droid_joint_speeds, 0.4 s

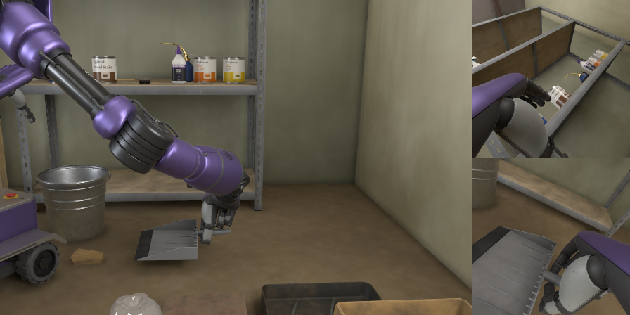R joints 25 55 -15 79 97 -48 -49, 662 -635 77, -13 21 -97, 86 51 -1, 3, tips 29 61 195, 31 103 196, 11 79 109, -18 75 98, -39 73 89. L joints 1 0 -43 143 -69 -35 23, 635 93 560, 86 13 -50, -51 27 -82, 168, tips 26 19 216, 37 -183 218, 7 -183 219, -22 -184 213, -49 -181 180. Torso joints 20. Camera -683 -1417 774, 87 42 -24, 44 -90 1

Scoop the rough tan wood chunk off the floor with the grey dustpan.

[-0.68, 0.26, 0.21, 0.57, -0.17, 0.65, 0.65, 1.00, 0.000, 0.000, 0.000, 0.000, 0.000, 0.000, 0.000, 0.000, 0.000, 0.000, 0.000, 0.000, 0.000, 0.000, 0.000, 0.01, 0.00, 0.00, 0.00, 0.01, 0.00, -0.01, 0.00, 0.000, 0.000, 0.000, 0.000, 0.000, 0.000, 0.000, 0.000, 0.000, 0.000, 0.000, 0.000, 0.000, 0.000, 0.000, -0.002]
